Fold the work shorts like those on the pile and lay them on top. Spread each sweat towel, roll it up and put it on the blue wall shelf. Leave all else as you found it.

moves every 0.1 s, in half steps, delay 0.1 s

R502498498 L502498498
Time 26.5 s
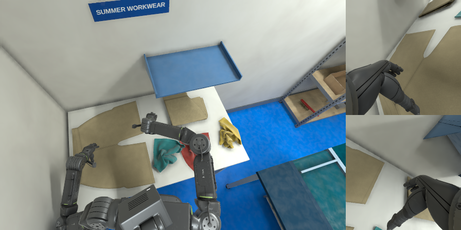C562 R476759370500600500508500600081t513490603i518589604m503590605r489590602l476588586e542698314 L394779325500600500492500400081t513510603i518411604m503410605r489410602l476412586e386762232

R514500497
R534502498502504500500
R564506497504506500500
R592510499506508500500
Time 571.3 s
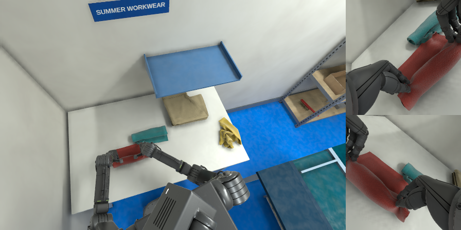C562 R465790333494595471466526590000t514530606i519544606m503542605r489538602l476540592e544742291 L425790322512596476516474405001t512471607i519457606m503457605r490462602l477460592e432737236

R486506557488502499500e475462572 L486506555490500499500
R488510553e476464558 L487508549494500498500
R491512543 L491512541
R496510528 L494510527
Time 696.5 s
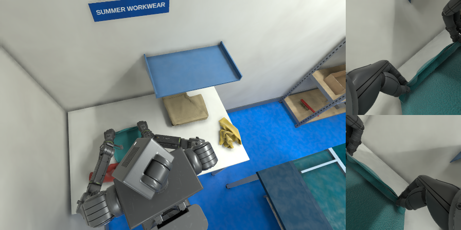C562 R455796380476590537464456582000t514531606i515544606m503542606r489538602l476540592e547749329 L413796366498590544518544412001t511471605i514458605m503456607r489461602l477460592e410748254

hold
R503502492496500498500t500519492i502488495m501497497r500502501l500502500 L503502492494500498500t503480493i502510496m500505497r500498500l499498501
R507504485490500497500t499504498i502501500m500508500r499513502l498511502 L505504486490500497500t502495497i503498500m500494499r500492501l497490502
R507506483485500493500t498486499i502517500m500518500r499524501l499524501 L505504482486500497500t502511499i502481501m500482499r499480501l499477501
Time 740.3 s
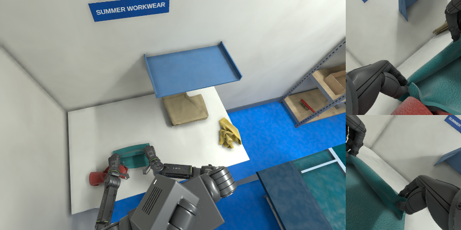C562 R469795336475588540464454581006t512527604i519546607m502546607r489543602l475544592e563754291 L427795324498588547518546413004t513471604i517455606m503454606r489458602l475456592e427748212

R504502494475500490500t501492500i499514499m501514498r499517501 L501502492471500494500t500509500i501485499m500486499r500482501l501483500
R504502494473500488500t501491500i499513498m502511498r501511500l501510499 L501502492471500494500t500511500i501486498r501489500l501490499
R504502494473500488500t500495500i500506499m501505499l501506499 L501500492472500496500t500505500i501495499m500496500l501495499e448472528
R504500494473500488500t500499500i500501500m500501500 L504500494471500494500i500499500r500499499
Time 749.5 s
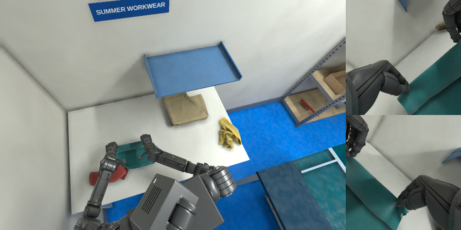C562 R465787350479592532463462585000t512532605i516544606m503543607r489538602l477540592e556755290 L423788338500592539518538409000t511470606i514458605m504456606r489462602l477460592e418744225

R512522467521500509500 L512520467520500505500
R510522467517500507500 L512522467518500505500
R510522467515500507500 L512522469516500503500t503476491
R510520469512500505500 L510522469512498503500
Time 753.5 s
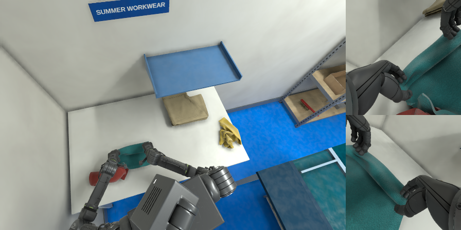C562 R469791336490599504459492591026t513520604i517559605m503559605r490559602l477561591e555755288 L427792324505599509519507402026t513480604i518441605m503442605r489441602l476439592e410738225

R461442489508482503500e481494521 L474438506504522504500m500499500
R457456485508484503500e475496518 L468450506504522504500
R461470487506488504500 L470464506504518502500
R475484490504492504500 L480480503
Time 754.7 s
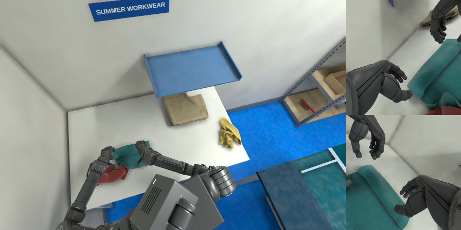C562 R459781332487599508448486584026t513520604i517559605m503559605r490559602l477561591e551754291 L420781323505599511507510401027t513480604i518441605m503441605r489441602l476439592e403730222

B477482550
L510494495500500502500 B473479558
B473479558
B477481551
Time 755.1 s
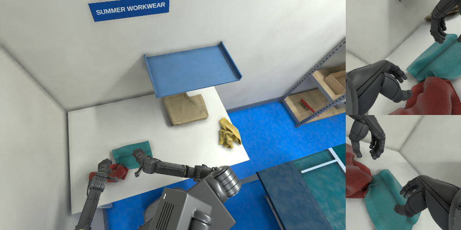C562 R458780315485599506435486574026t513520604i517559605m503559605r490559602l477561591e554754291 L420780300502599512523511403027t513480604i518441605m503441605r489441602l476439592e420730198

B483487537
B491494518
hold
hold
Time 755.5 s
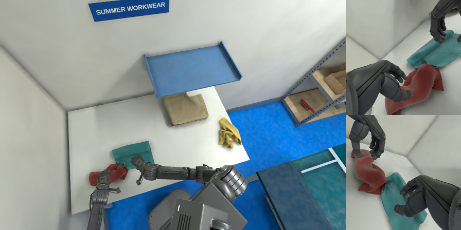C562 R457780308485599505430486570026t513520604i517559605m503559605r490559602l477561591e555754291 L421781291502599512530511405027t513480604i518441605m503441605r489441602l476439592e428730189

hold
hold
hold
hold
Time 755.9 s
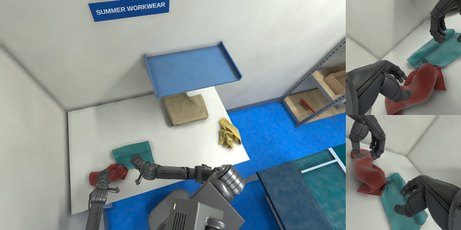C562 R457781309485599505430486570026t513520604i517559605m503559605r490559602l477561591e555754291 L421781291502599512529511405027t513480604i518441605m503441605r489441602l476439592e427730189

hold
L500500500
hold
hold
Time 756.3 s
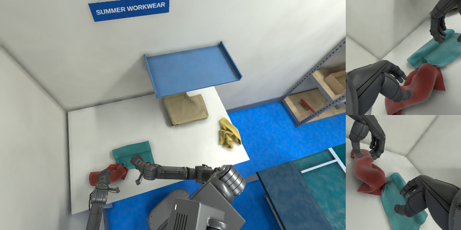C562 R457781309485599505430486570026t513520604i517559605m503559605r490559602l477561591e555754291 L420781291502599512529510405027t513480604i518441605m503441605r489441602l476439592e427730189

hold
R496498496t500496500i500504500m500504500r500505500l500504500 L496498500t500504500i500495500m500496500r500495500l501495500
R488498495500498500500t500490500i500510500m500510500r500510500l500508500 L488498501500502500500t500510500i500490500m500490500r500490500l501492500
R475498490t500485500i500515500m500515500r500513500l500512501 L476498502500504500500t500515500i500485500m500485500r500486500l500486499
R467500486498496498500t500483500i500517500m500517500r500515500l500513499 L466500502500506500500t500517500i500483500m500483500r500483500l500486498
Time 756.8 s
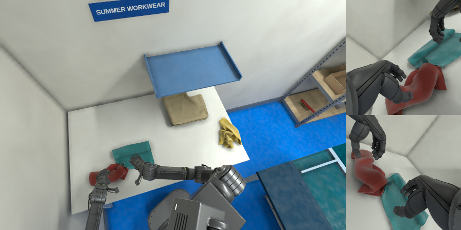C562 R455781308485599505429486569044t513511605i518568605m503568605r490568603l477570592e553754291 L418781291502599512529511405045t512489604i518432606m503431605r489431602l477430592e427729190

R463500483498496498500t500482500i500517500m500517500r500518499l500513496 L462500503498506500500t500518500i500483500m500483500r500482500l500486496
R461498483498496498500t500487500i500510501m500512500l501509496 L460498503498506500500t500516499i500485499m500485500r500485500l500489495
R461498483498496498500i500506500 L458498501498506500500m500490500r500490500l500491496
R461498485498496498500r500503500l499506497 L458498501500506500500
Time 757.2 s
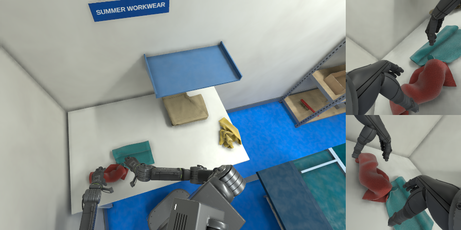C562 R448781305487599503427488568079t513493604i518585606m503585606r490585602l478581589e546753289 L412781292503599510525509404081t512509604i518413605m503412605r489411602l477415587e424727191

R461498485498496498500 L458498501500506500500l500498499
R459498483498494500500 L460500501500508500500l500499500
R459498485498494500500e459484513 L460500503500508500500
R459500485498494498500e458478527 L460502503498508500500
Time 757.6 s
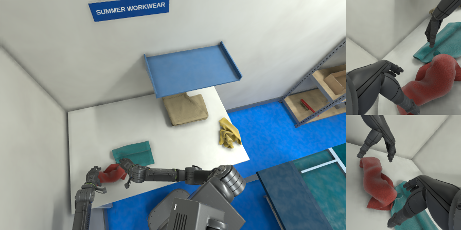C562 R441781302488599502425489566080t513493604i518586605m503585605r490587602l477583588e539751289 L404781292504599510521509403081t512510603i518413605m503410605r489410602l477412586e422724193

R461502487498494498500e456474535 L460502503498508500500
R461504489498494498500e456472535 L460506501498508500500
R463512489496496498500e458472533 L466514500496506500500
R469520490496496496500e460472529 L472522500496504500500
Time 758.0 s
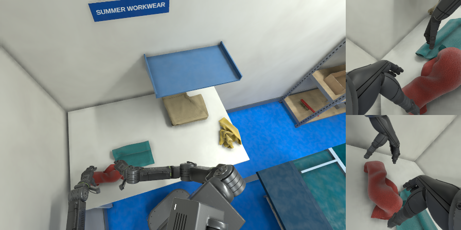C562 R434782300489599500423491563080t513493604i518586605m503585605r490587602l477583588e532747295 L397783292504600509517508402081t512510603i518413605m503410605r489410602l477413586e420723197

R475530494e466474527 L480530499496504500500
R482534497496498496500e472476524 L486534499496502500500
R490540499498498498500e480478524 L492538499
R498542500e485482521 L498540500
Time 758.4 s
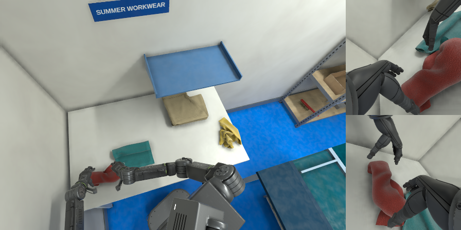C562 R430788299491600498422494562080t513493604i518586605m503585605r490587602l477583588e527743299 L394789292505600506515506401081t512510603i518413605m503410605r489410602l477413586e421724201

R502542500e489484519 L500542500
R504542500e489486517 L502540500
R502536500e489486513 L502534500
R502528502e489490509 L504526498
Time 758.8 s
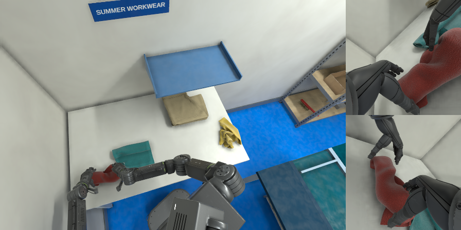C562 R430795299491600498422494562080t513493604i518586605m503585605r490587602l477583588e526741302 L394795292505600506515505401081t512510603i518413605m503410605r489410602l477413586e423727203

R502516502e492492505 L504516500
hold
hold
hold
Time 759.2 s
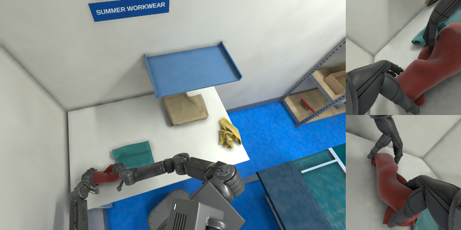C562 R430797299491600498422494562080t513493604i518586605m503585605r490587602l477583588e525740302 L394798292505600506515505401081t512510603i518413605m503410605r489410602l477413586e424728204

hold
hold
hold
L504496500
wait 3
Rt500506500i500497500m500496500r500495500l500495502 Lt500491501i500505500m500505500r500505500l500504502
hold
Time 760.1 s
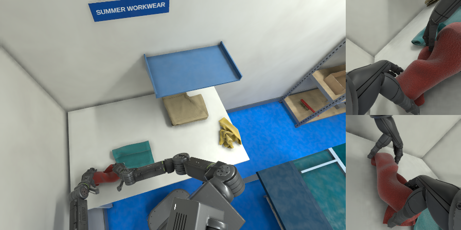C562 R430797299491600498422494562080t513493604i518586605m503585605r490587602l477583589e525740302 L394798292505600506515505401081t512510603i518413605m503410605r489410602l477413586e424728204

Rt500505500i500497500m500496500r500495500l500495502e495494508 Lt500492501i500503500m500505500l500504502
Rt500504500i500496500m500495500r500495500l500495501 Lt500494500i500499499m500505500r500504500l500505502
Rt500505500i500496500r500495500l499495500 Lt500495500i500497498m500505500r500504500l500505502
Rt500505500i500496500m500495500r500495500 Lt500495500i500496498m500505500r500504500l500506502
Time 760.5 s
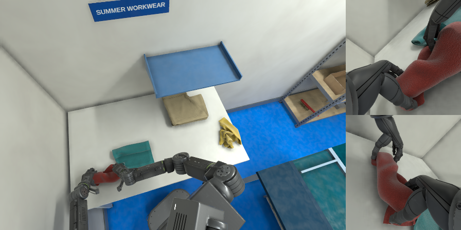C562 R430797299491600498422494562067t513500605i517580606m503579605r490579602l478572593e525739303 L394798292505600506515505401067t513499605i517421607m503418605r489416602l477423591e424728204

Rt500505500i500496500m500495500r500495500 Lt500495500i500492498m500505500r500504500l499505500
Rt500505500i500496500m500495500r500495500l500497499 Lt500495500m500505500r500504500
Rt500505500i500496500m500495500r500495500l500495500 Lt500495500m500505500r500504500l499502499
Rt500504500i500496500m500495500r500495500l500494500 Lt500496500m500505500r500504500l500504500
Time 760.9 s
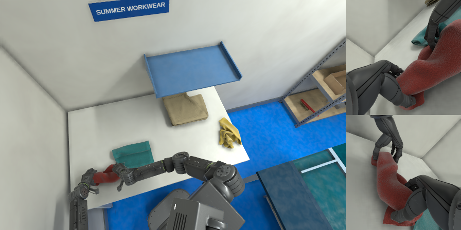C562 R430797299491600498422494562055t513506605i517575606m503573605r490573602l477568591e525739303 L394798292505600506515505401062t513494604i517414605m503424605r489422602l477429592e424728204

Rt500504500i500496500m500495500r500495500l500494500 Lt500496500m500505500r500504500l500506500
Rt500504500i500496500m500495500r500495500l500494500 Lt500496500m500505500r500504500
Rt500504500i500496500m500495500r500495500l500494500 Lt500496500m500505500r500505500l500505500
Rt500504500i500496500m500494500r500495500l500495500 Lt500496500m500505500r500505500l500505500
